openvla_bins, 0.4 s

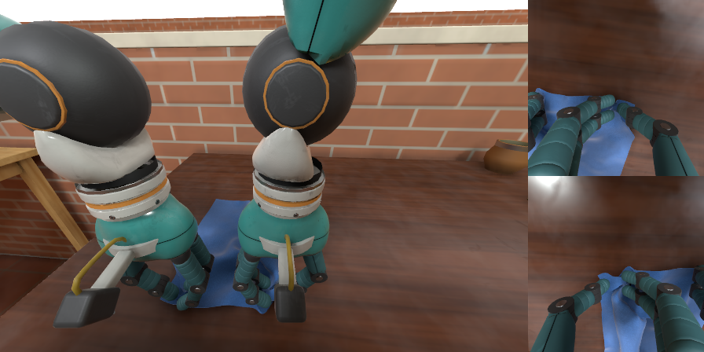R 17 148 232, -2 87 49, -100 -1 -1, 16, tips 0 -17 146, 12 16 146, -12 15 147. L -112 150 230, 2 87 49, -100 2 1, 2, tips 0 10 145, 12 -10 146, -12 -9 146. Base. Head 0 29. Camera 261, 0 -88 -48

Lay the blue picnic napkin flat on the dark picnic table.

133 128 128 128 128 128 59 128 124 128 128 134 128 128 133 128 126 128 128 128 128 128 26 128 130 128 128 126 128 128 126 128 128 128 128 128 128
